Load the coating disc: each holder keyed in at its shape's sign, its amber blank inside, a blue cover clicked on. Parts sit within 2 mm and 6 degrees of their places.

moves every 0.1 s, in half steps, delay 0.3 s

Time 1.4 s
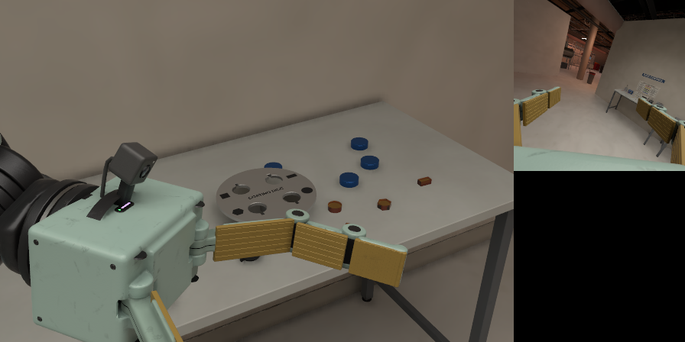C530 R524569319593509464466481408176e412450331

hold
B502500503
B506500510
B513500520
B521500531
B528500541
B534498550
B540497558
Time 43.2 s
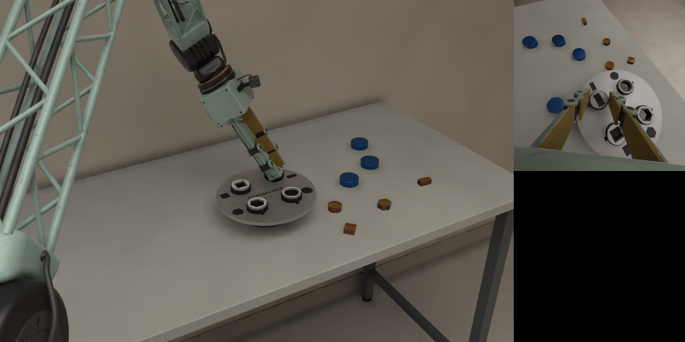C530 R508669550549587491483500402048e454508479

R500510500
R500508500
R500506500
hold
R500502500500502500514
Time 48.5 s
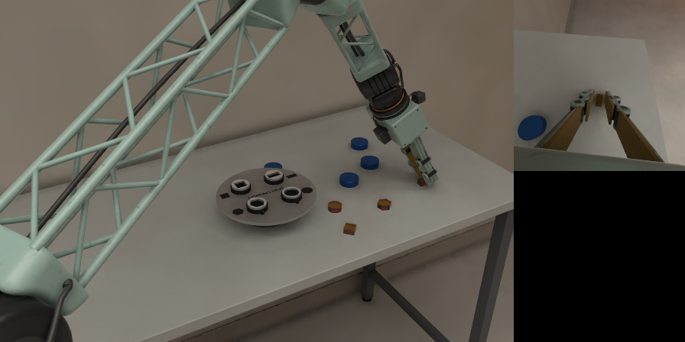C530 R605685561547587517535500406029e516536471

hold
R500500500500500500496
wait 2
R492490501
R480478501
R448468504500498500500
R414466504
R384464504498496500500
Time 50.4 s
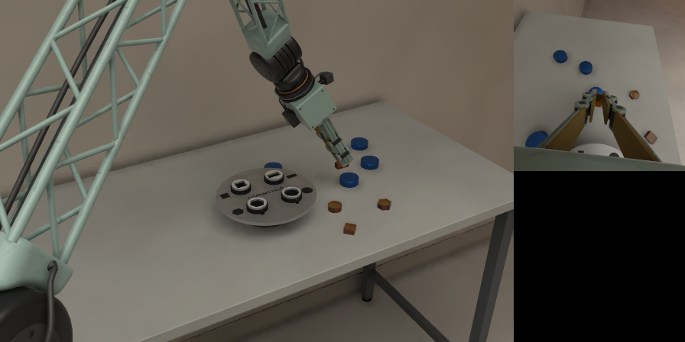C530 R544668559547586521541501409015e477503470

R398488469496498502500
R420496474
R442502478
R467510486498500502500
R488518495
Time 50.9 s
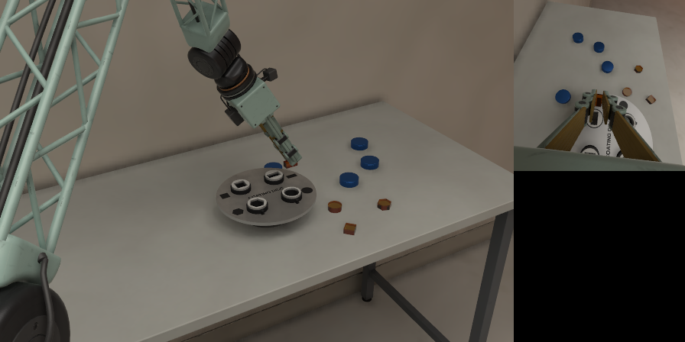C530 R514663552546586522544500410015e459493467

hold
hold
R500498500
hold
hold
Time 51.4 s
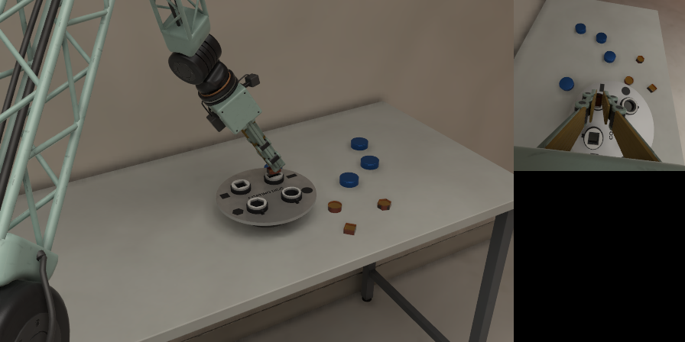C530 R508666549545586522544500410015e457494467

R500502500
R500504500
R500506500
R500504500
hold
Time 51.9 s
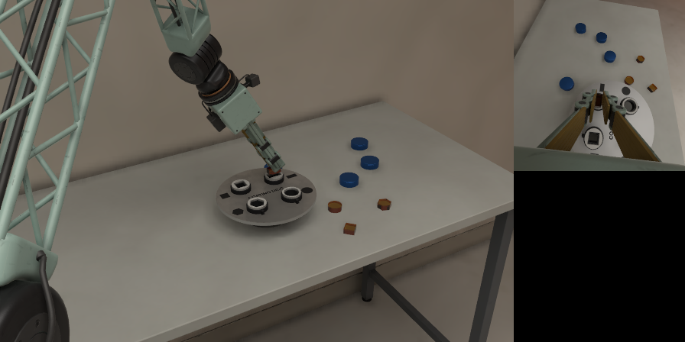C530 R508666549545587522544500410015e457494468

R500502500
hold
hold
hold
hold
hold
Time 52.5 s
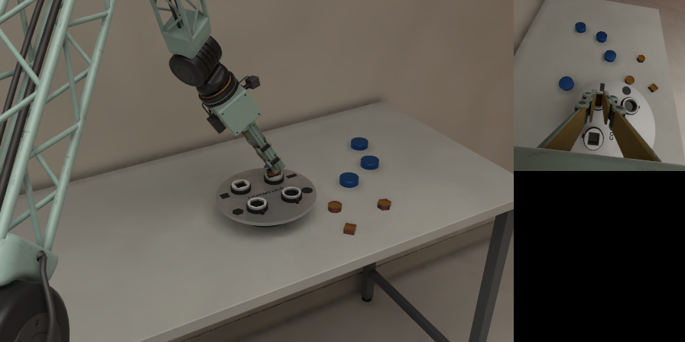C530 R508667549545586522544500410015e457494468

hold
R500504500
R500506500
R500506500
R500506500
hold
R500504500
hold
R500502500500500500514
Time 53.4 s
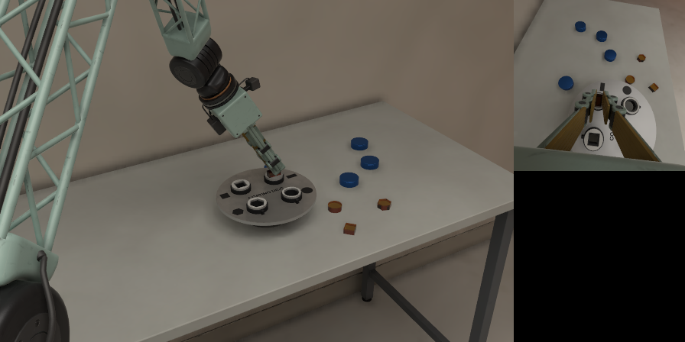C530 R508668549545587522544500410015e458495469

hold
hold
hold
hold
hold
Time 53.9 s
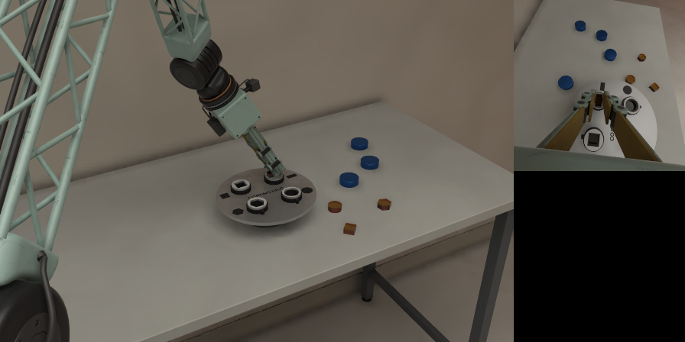C530 R508669549545587522544500410029e458496469

R500484500
R504470500502500500514
R520462499504502500500
R544470497504506500500
R578494494500512500500
R608516490500516500500
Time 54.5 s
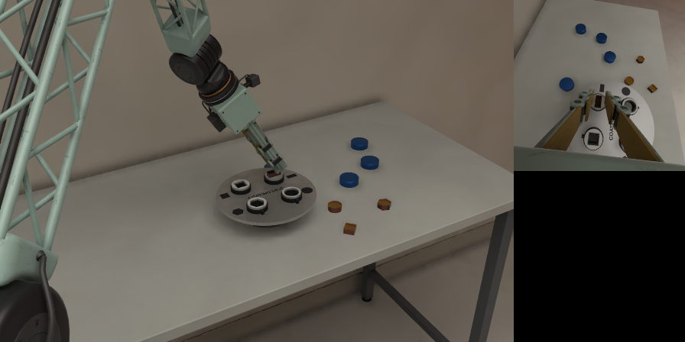C530 R509664549546586523543501410038e458492466

R625534487500520500500
R633534481500520500500
R633532477500520498500
R634532472500520498500
R630532469500520498500
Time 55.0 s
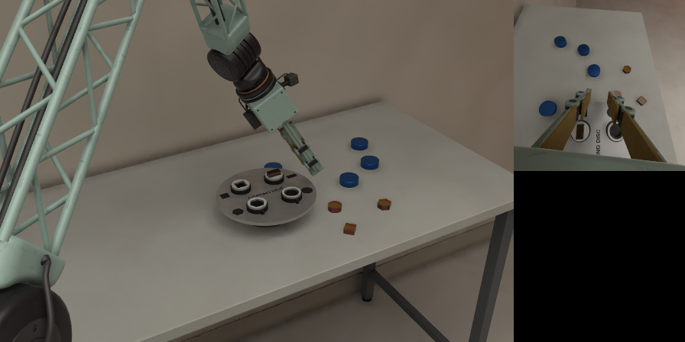C530 R536667546547587516530501405043e474499467

R624530467502518498500
R604530469502514498500
R580528474502512496500
R547526485500508496500
R522524494
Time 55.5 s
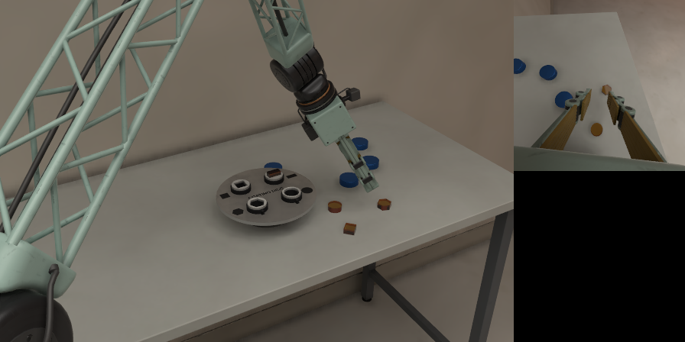C530 R568675539548587507514501401043e494509467

hold
R502506498500500498500
R500500500
hold
hold
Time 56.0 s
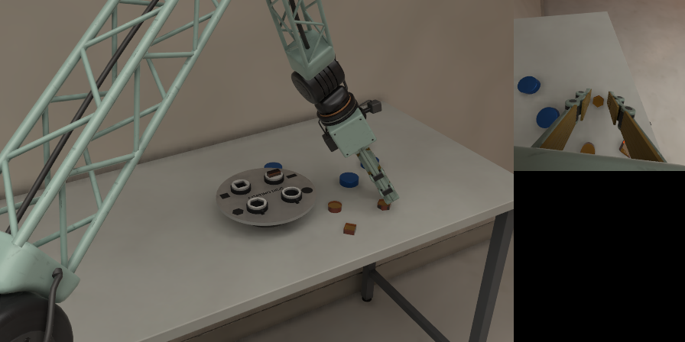C530 R574680536550587505510500401043e499514468

hold
R500502500
R500506500
R500510500
R500512502
R498510502
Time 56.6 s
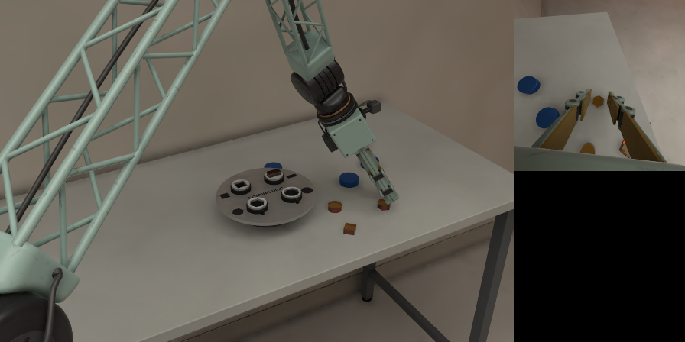C530 R574681536550587505510500401043e499514468

R498510500
R500512500
R502514500
R500512500
R500508500
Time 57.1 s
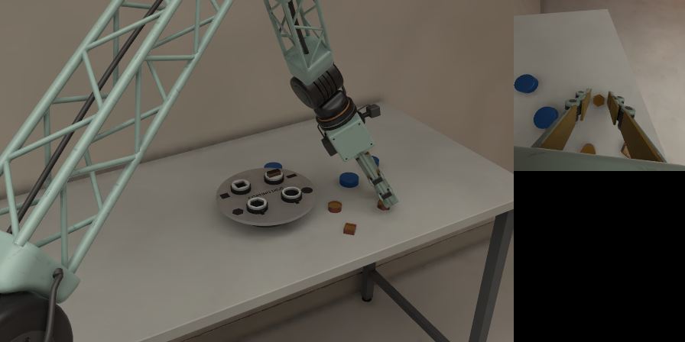C530 R574684537550587505510500401043e499516469

hold
R500502500
R500500498500500500483
hold
R500500500
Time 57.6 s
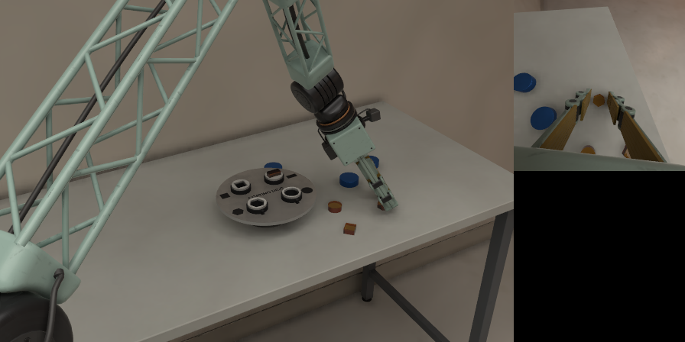C530 R574685537550587505510500401043e499518470

hold
hold
hold
R498484500
R494464500502500500500
R476436498504498498500
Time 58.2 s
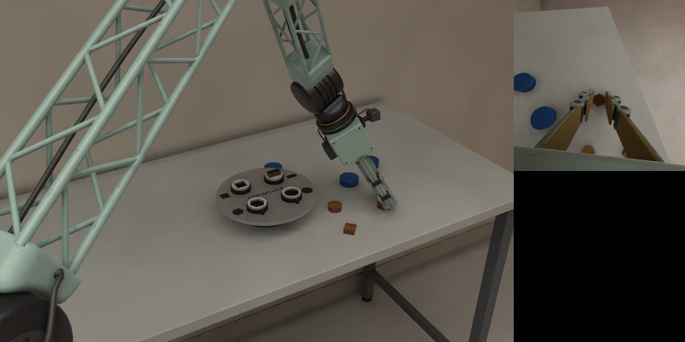C530 R574685537550587505510500401029e499517470

R452418497504496498500
R415418494502490496500
R389434492500488498500
R371456485498486498500
R364472480496484500500
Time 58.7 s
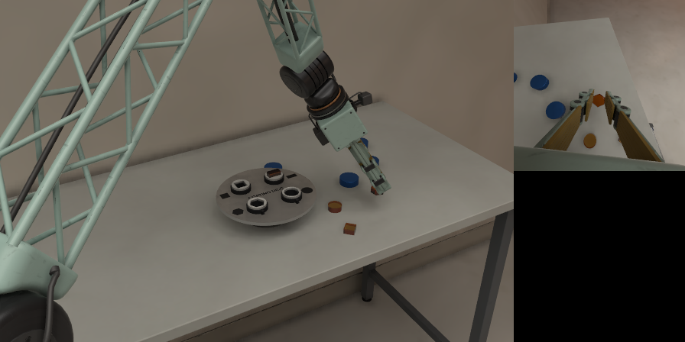C530 R565670536551585511514504401029e491503464

R362484474494484500500
R362492470494484502500
R363496464494484504500
R367498459494482504500
R381502458494484506500
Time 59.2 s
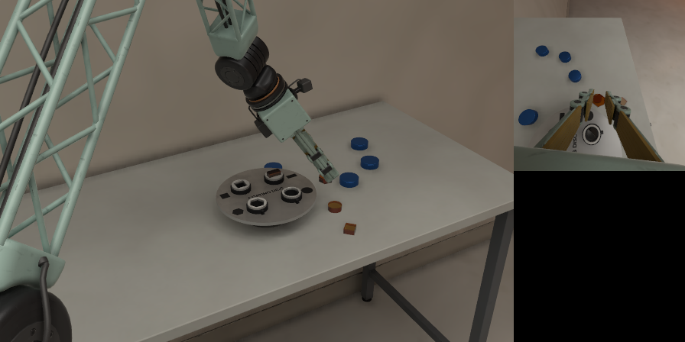C530 R530662531551584518529502404029e470489460

R395506459494486506500
R419510466494490506500
R440514474494492504500
R467520484
R487520493496498502500
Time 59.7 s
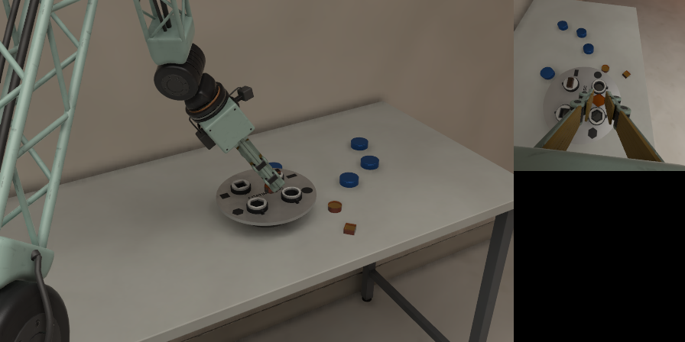C530 R502662521547585523541501409029e454481456

R498514498
hold
R500500500500500502500
hold
hold
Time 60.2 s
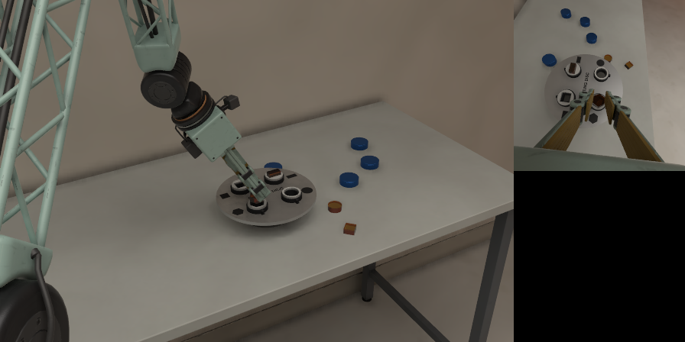C530 R497665519545587521543499410029e452482458

hold
R500502500500498500500
R500506500
R500508500
R500506500
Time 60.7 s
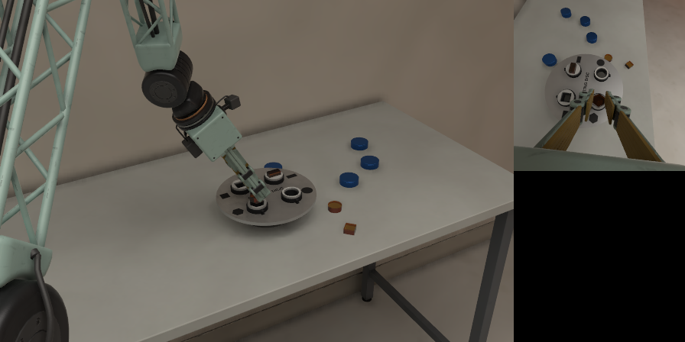C530 R497665519545587521544500410029e452482458

hold
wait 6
R500502500
R500506500
R500506500
R500506500
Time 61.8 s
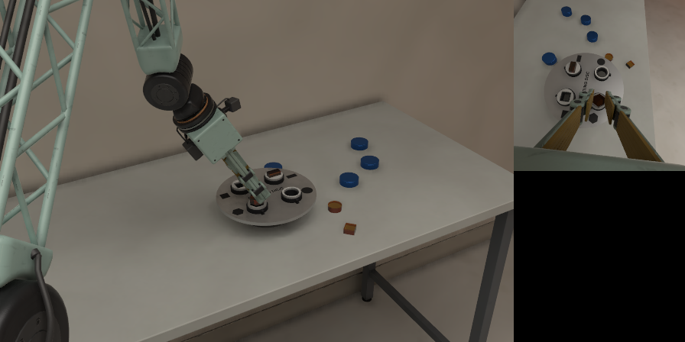C530 R497666519545587522544500410029e453483459

R500506500
R500506500
R500504500
hold
R500502500500500500514
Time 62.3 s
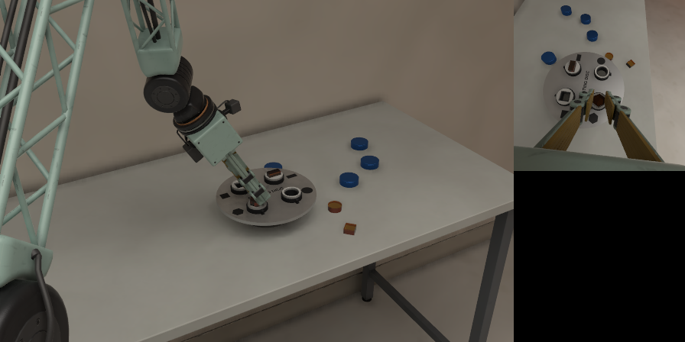C530 R497668519545587522544500410029e453484460

hold
hold
hold
hold
hold
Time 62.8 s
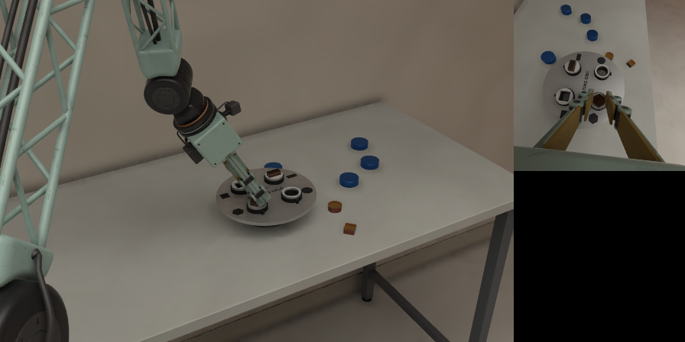C530 R497669519545587522544500410044e453485460

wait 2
R500490500
R506480504502500500504
R527474512502504498500
R552480524504508498500
R585490538504512498500
R610496546504514498500
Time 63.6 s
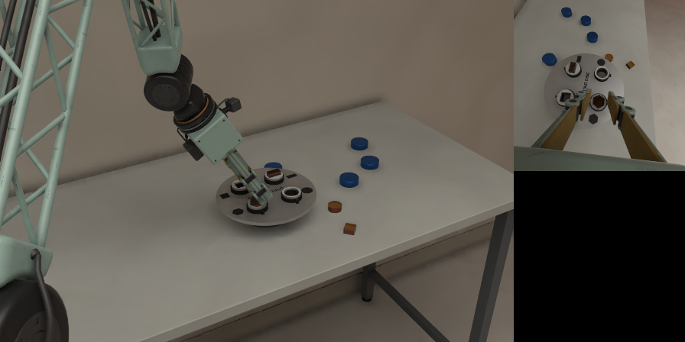C530 R499665520545586522543500410047e453483458

R624504549504516498500
R626512545502518498500
R621526538502516498500
R606544531502514500500
R578556521500508498500
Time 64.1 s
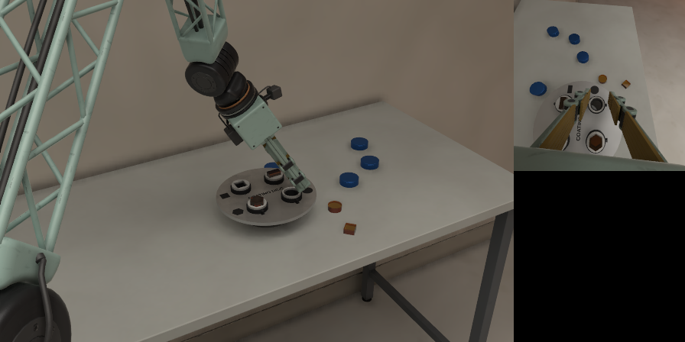C530 R526665531548586517531501405047e469490461

R549558513500504498500
R521548507500502498500
R508532501
R500514500
R500506500
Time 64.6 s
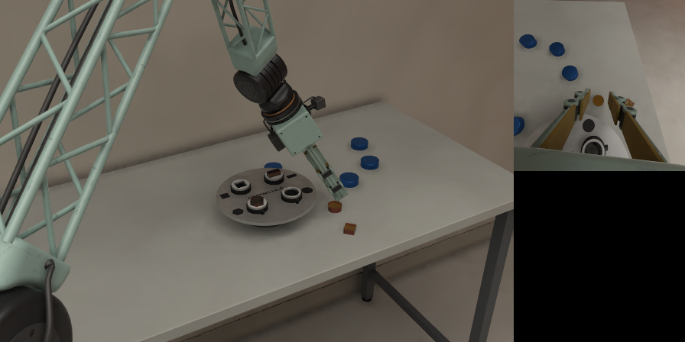C530 R544678536548587511523500403047e481504469

hold
hold
hold
R500502500
R500506500
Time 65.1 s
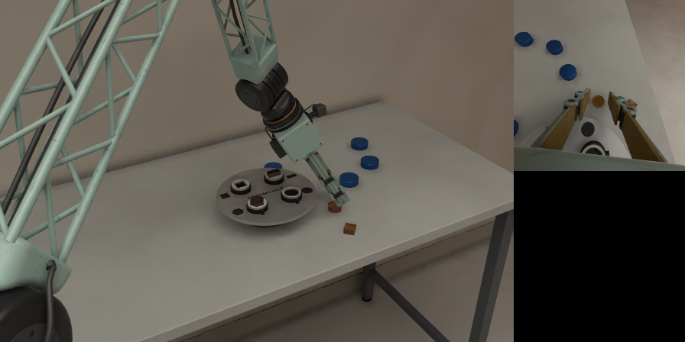C530 R544680536549587512523500403047e482505470

R500510500
R500512500
R500512500
R500512500
R500510500
R500512500
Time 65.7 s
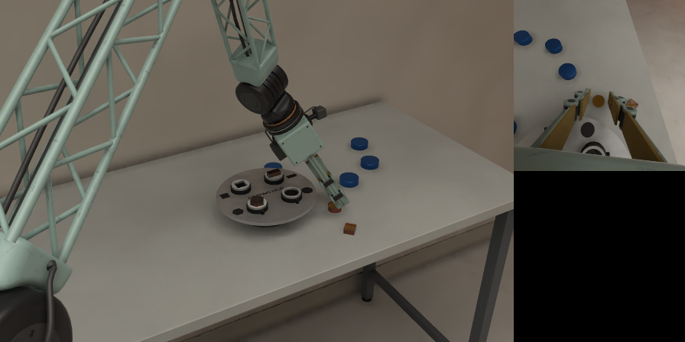C530 R544682536549587512523500403047e482507471

R500512500
R500510500
hold
hold
R500500500500500500483
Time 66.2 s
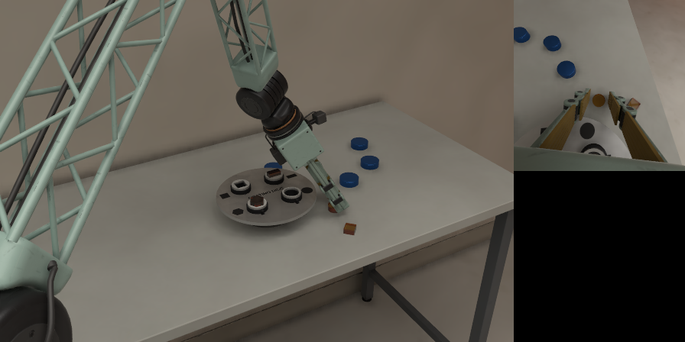C530 R544685536549587512523500403047e482509472

hold
hold
hold
hold
hold
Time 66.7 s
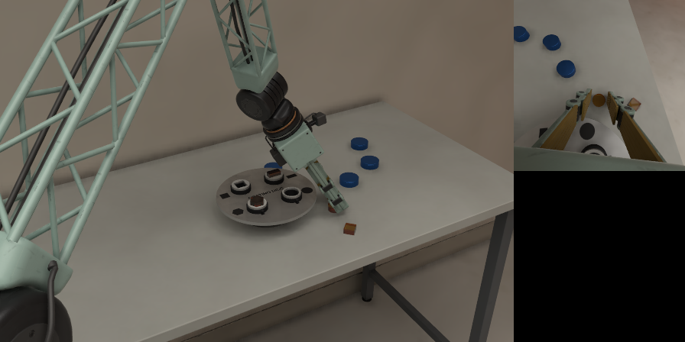C530 R544685536549587512523500403033e482509472

R500484500
R498464498
R490434497504498498500
R478416496506494498500
R453420491504490498500
R433440487500486500500
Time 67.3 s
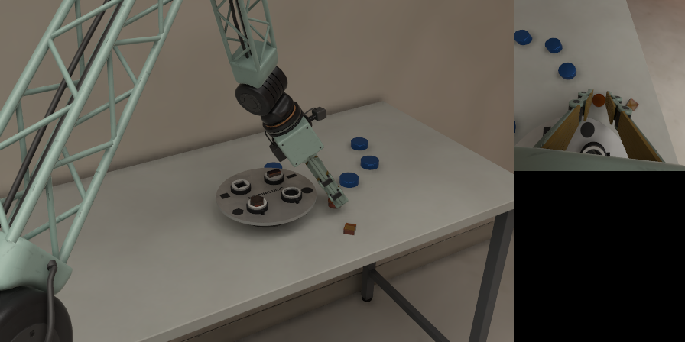C530 R543679536549586513524501403033e481504469

R415462482496482500500
R408468476496480500500
R418482476496482502500
R436498480494486502500
R465514488
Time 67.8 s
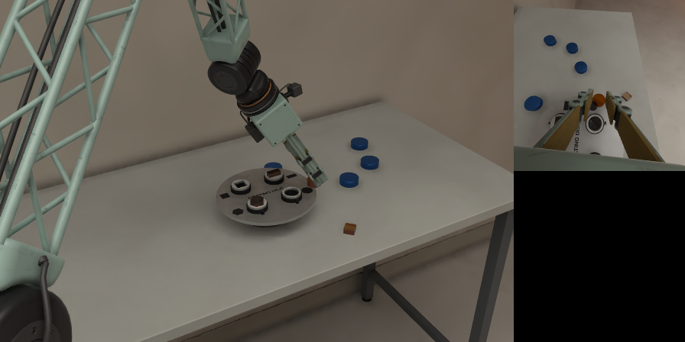C530 R526663532548585521537502407033e469488459

R484522495496498502500
R498518498
R500508500498500502500
hold
hold
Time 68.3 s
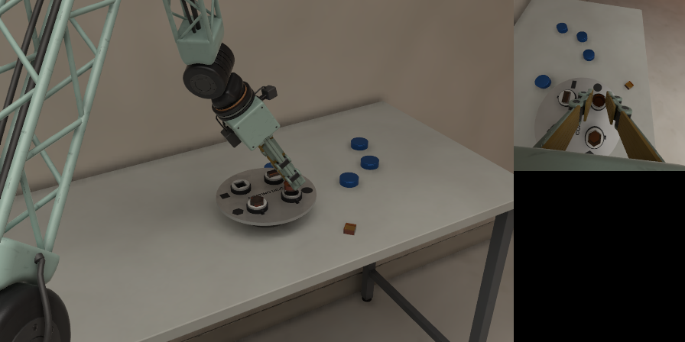C530 R517665529546586522543500410033e465487460

R500500500500500502500
hold
hold
hold
R502502500
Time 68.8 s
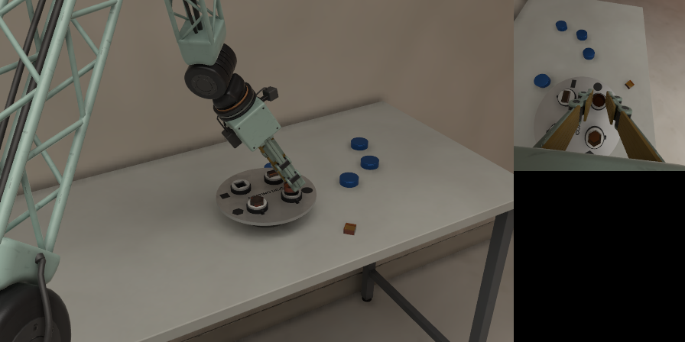C530 R517665529545587522543500410033e465487459

R502504500
R502508500
hold
R500504500
hold
hold
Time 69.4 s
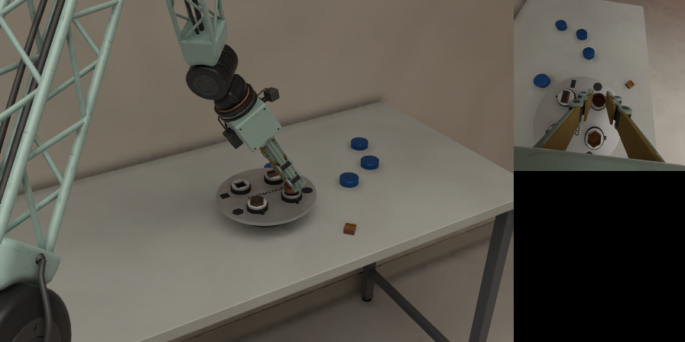C530 R517666529545587522543500410033e466487460

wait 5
R500504500
R500506500
R500506500
R500506500
hold
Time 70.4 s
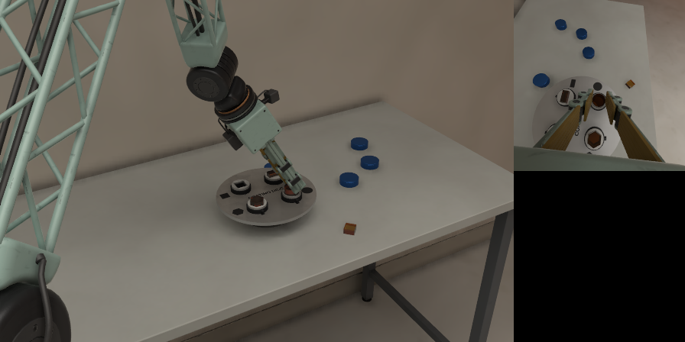C530 R517667529545587522543501410033e466488460

R500504500
R500502498
R500502500500500500514
hold
hold
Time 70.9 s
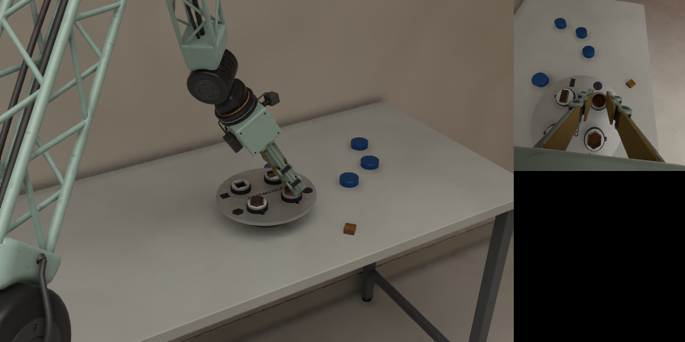C530 R517668529545587522543501410033e466489461

hold
hold
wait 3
R500488500
R504476498502502498500
R516470493504510498500
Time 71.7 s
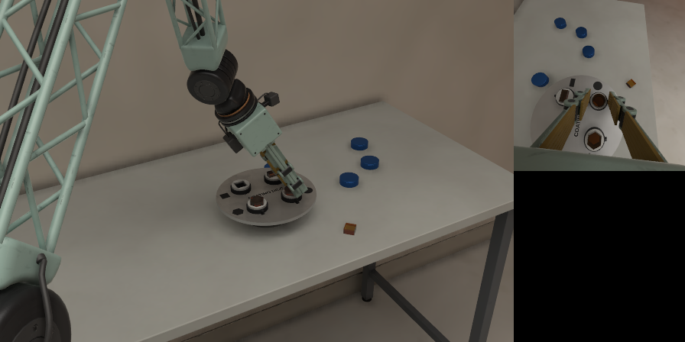C530 R517668529545587522543500410047e466489461

R531478488504520498491
R553498480502534498500
R570518471500546498500
R584536464498556498500
R589544458498562498500
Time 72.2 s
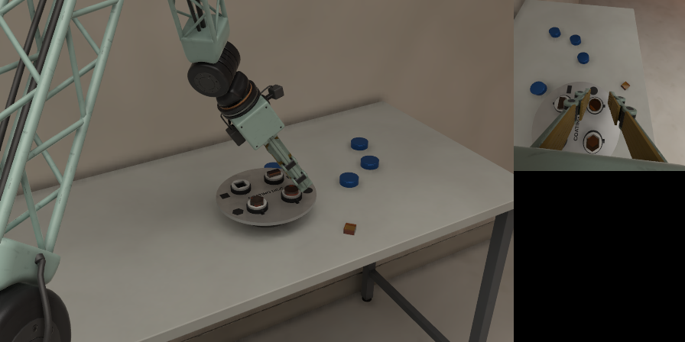C530 R524664526549586518530502405047e467487459

R581544458498558500500
R570542463498550500500
R552536468500540500500
R538534477500532500500
R525526486498518500500
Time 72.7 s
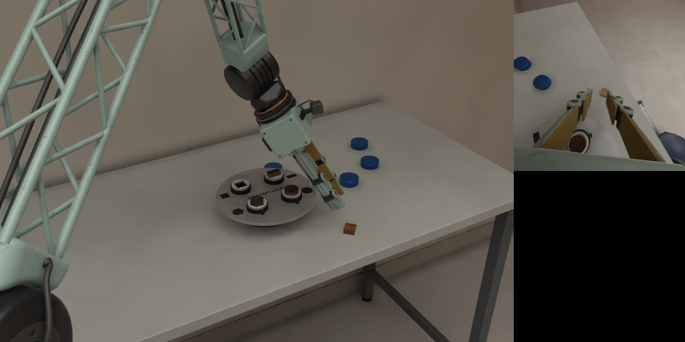C530 R544674517549586491481501402038e480500466

R514520493498508498500
R504512496500502498500
R500502500
hold
R500500500500500500500
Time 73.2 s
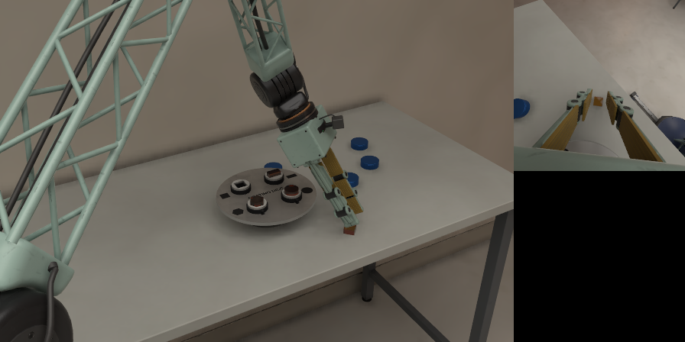C530 R550680513547587483466500406038e486507469

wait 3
R500502500
R500506500
R500510500
R500512500
R500512500
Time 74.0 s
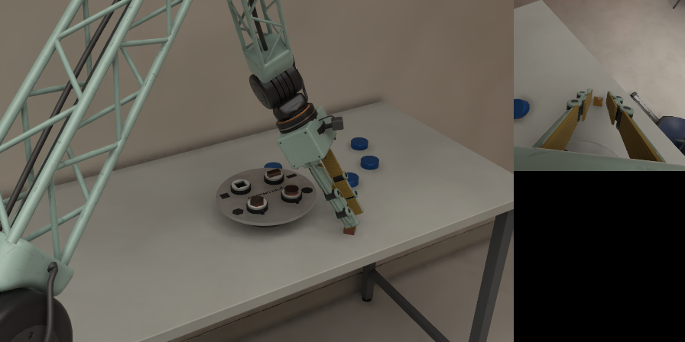C530 R550681513547587483466500406038e486507469

R500512500
R500512500
R500512500
R500510500
R500508502
